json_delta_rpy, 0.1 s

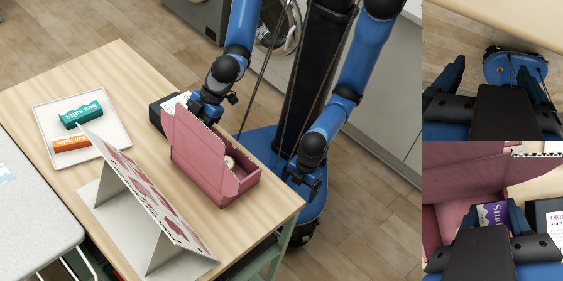R 606 -27 982, 48 -11 -87, -17 -99 3, 50. L 404 261 765, 1 0 -100, 0 -100 0, 94. Base. Camera 1351 558 2072, -54 -37 -76, -63 78 7

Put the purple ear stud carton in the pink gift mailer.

{"right": {"position": {"x": 7.1, "y": 20.2, "z": -2.9}, "rotation": {"roll": 0.5, "pitch": 1.2, "yaw": 0.2}, "grip": 0.45}}
